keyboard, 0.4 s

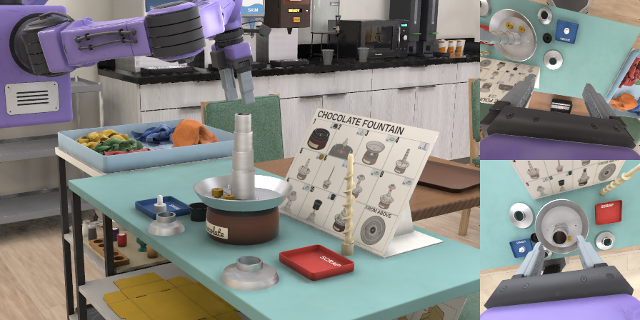R -1 203 1509, 18 98 11, 52 0 -86, 64. L -93 75 1747, 0 100 0, -53 0 85, 94. Base. Camera 537, 0 23 97, 100 0 0

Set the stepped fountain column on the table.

R> d6 f33 w4
